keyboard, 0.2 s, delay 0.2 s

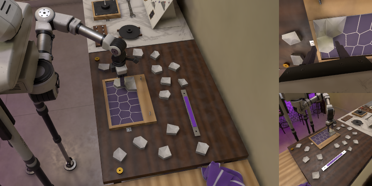R -97 1100 964, 0 100 0, 30 0 -95, 60. Base. Camera 1154, 0 78 62, 100 0 0

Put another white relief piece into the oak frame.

> d51 r2 w2 q15
